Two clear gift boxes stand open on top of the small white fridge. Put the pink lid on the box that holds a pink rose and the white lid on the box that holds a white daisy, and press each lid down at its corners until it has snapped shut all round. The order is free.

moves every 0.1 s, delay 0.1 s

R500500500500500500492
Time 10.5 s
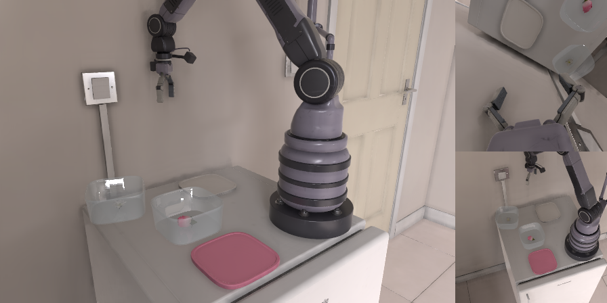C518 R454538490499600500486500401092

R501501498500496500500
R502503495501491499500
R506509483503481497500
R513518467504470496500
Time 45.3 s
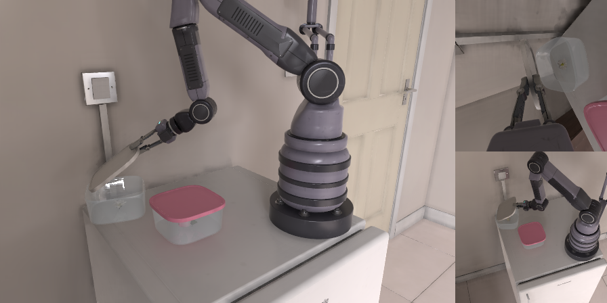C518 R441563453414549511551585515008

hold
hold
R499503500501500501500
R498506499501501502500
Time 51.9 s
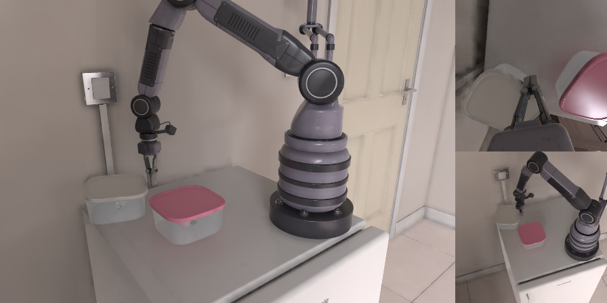C518 R447586458500600500595500469000

R499500500
hold
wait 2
R499500500
hold
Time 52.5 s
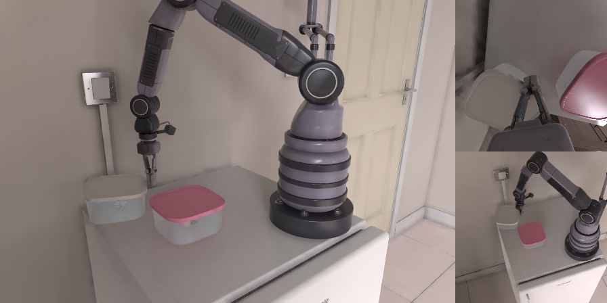C518 R446586458500600500595500469000

R499500499
hold
hold
hold
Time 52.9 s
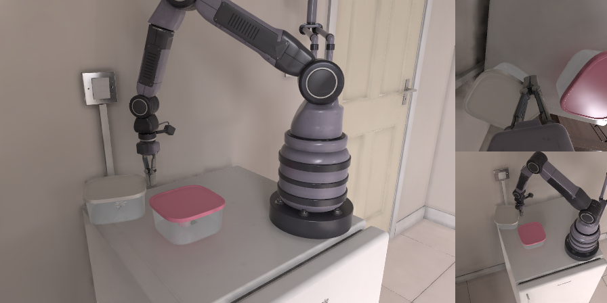C518 R446586457500600500595500470000

R502498501
R503495501501500500500
R501490501
R497487501
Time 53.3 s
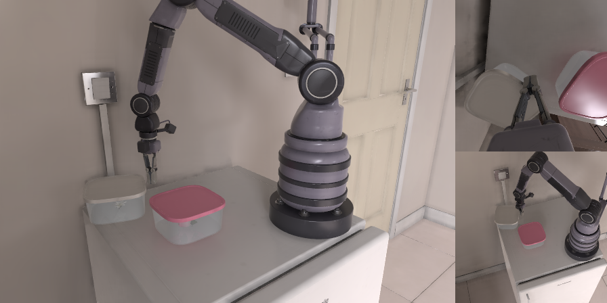C518 R447584458500600501595500470000

R483489505
R469494509
R463500511504501503500
R465504510508500506500
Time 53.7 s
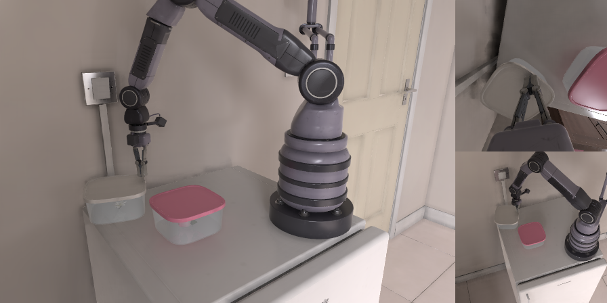C518 R438580460499600501595501469000

R478507506507500505500
R492508502
R499507501
R500505500
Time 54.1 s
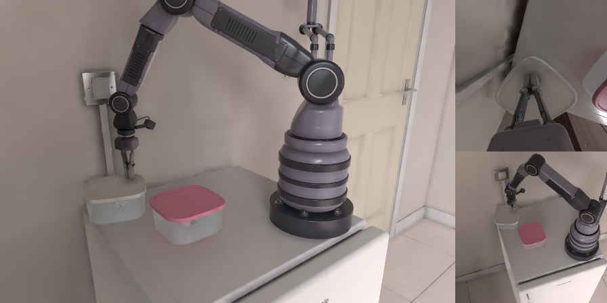C518 R430583463494599509595508469000

R500505500
R501507500
R501508500
R501509500
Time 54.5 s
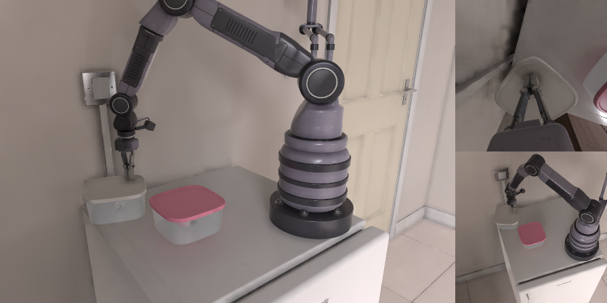C518 R430584463494599509595509469000

R501506500
R501503500
R501502500
R501500500
R501497500
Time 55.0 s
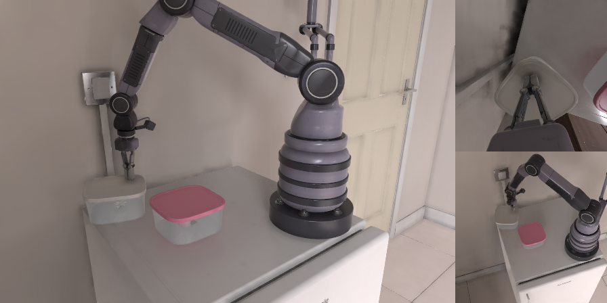C518 R430583463494599509595509469000

R497494499
R481493493503500502500
R465495488505500504500
R459499486506500505500
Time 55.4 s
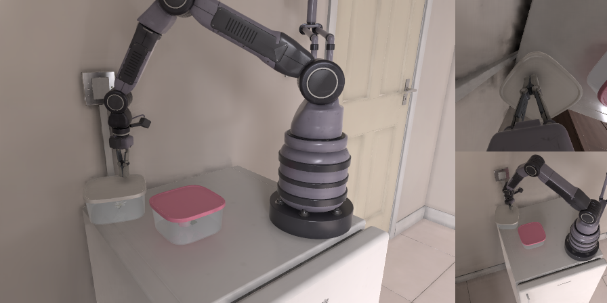C518 R425581461492599511595511470000

R463503487506500505500
R478507492
R492508497
R499506500
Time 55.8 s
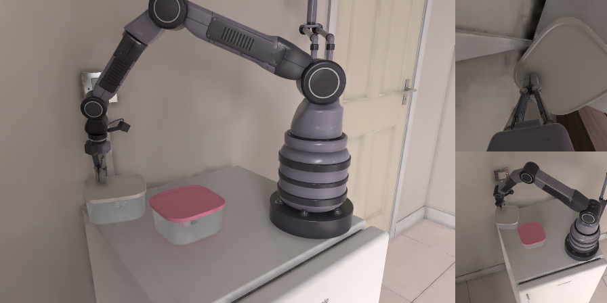C518 R413583457488598518594517470000

R501505500
R501506500
R501507500
R501509500
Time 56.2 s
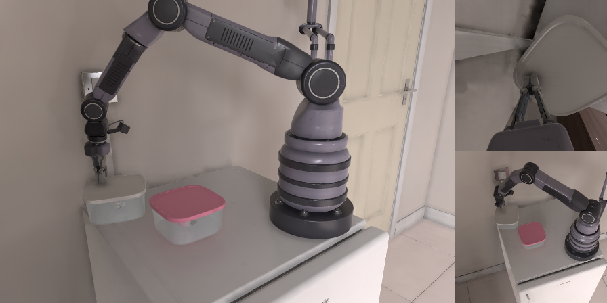C518 R413583456487598518594518470000

R501510500
R501510500
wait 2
R501507500
R501504500
R501503500
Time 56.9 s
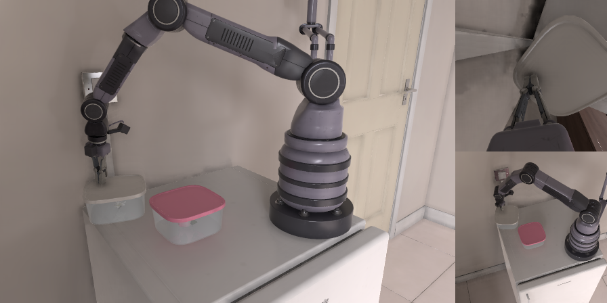C518 R413583456487598518594518470000

R501501500
R501498500
R501494497499500499500
R506493483492500494500
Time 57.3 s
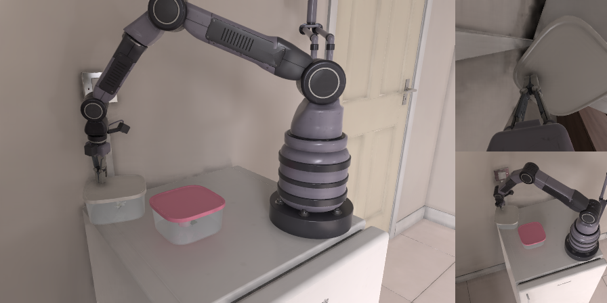C518 R413583456487598518594518470000

R510494467486500489500
R512498459487500490500
R511503463492500495500
R508506478497500498500
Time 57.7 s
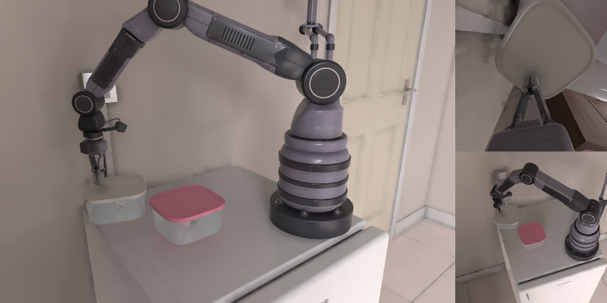C518 R416581445498600503595503469000

R503507492
R501506499
R500505500
R500504500
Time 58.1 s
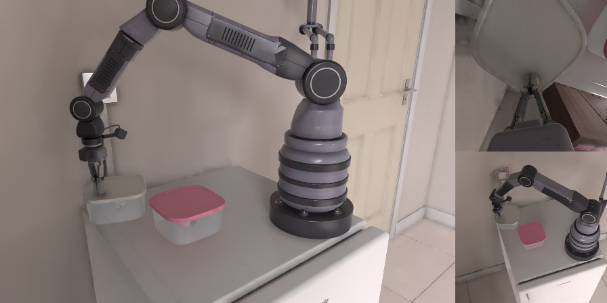C518 R418583439500600501595500469000

R500506500
R500507500
R500509500
R500506500
R500504500
R500502500
R500500500
R500497500
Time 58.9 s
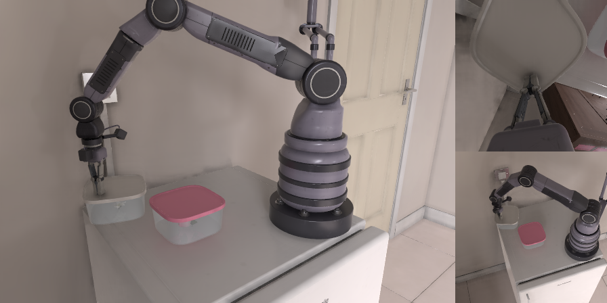C518 R418583439500600501595500469000

R503493501
R519492507
R535494512
R542498514
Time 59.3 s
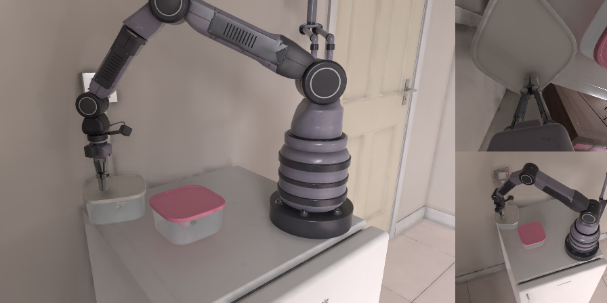C518 R423581441500600501595500469000

R538502512
R523506507
R508507503
R501506500
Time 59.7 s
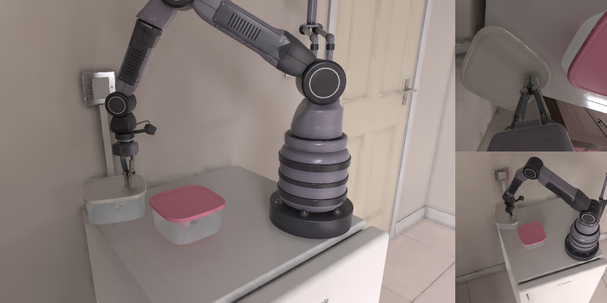C518 R436582445500600501595500469000

R500504500
R499504500
R500505500
R500507500
R500508500
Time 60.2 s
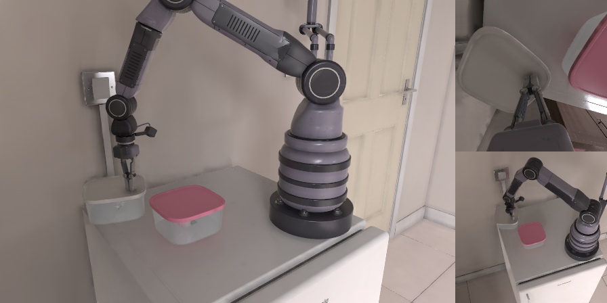C518 R436584445500600501595500469000

R500506500
R500503500
R500501500
R500499500
R500496500
R500493500
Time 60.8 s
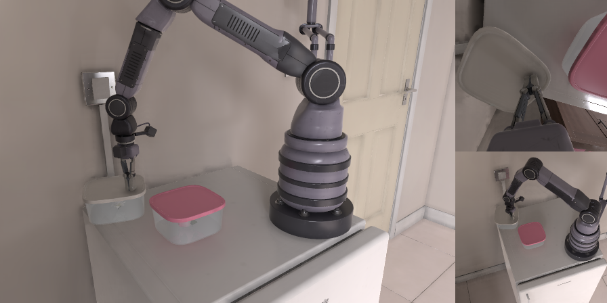C518 R436583445500600501595500469000

hold
R500498500
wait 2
R500490500
R501479500500500500540
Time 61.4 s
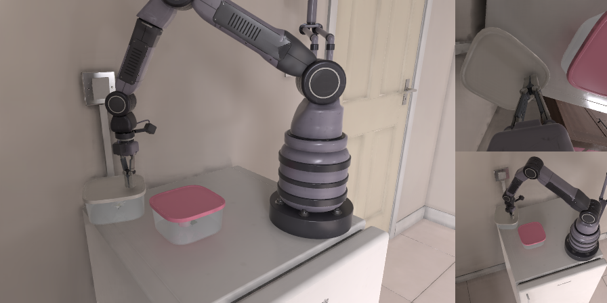C518 R436582445500600501595500469000

R503469499500500500540
R506463499500500500540
R512459498500500500540
R519459497500500500540
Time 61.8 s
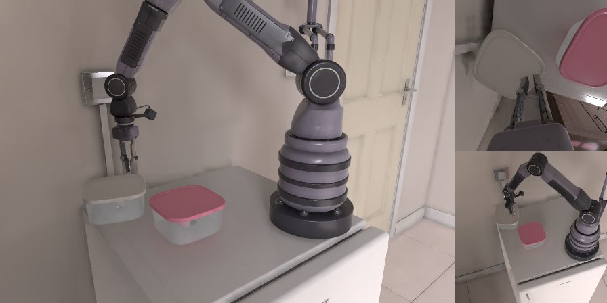C518 R437570445500600501595501469014

R524464497500500500540
R525471497500500499540
R520481497500500499540
R513489498500500500540
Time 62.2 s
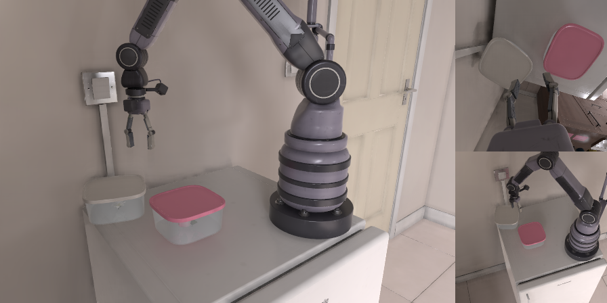C518 R446555444500600501595500469050

R506495499500500500533
hold
hold
hold
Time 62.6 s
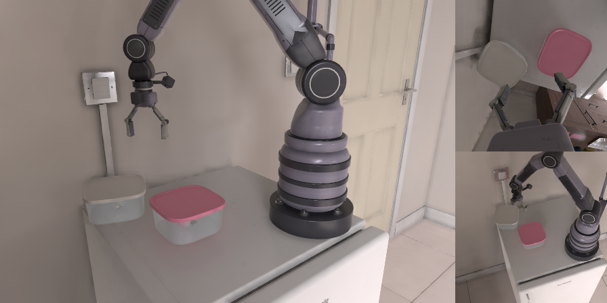C518 R450552443500600501595500469085

hold
hold
hold
hold
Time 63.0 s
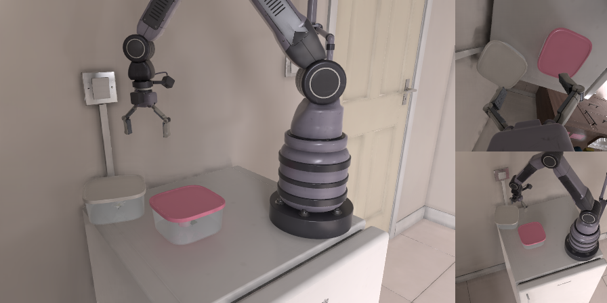C518 R450552443500600501595500469091

hold
hold
hold
hold
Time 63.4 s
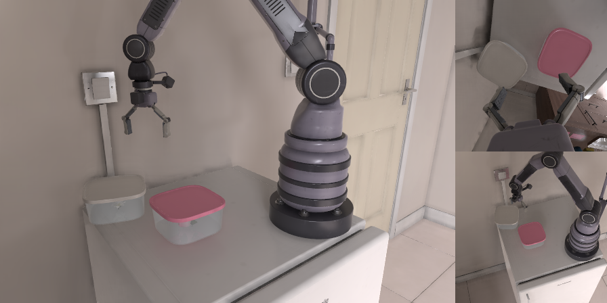C518 R450552443500600501595500469091

done
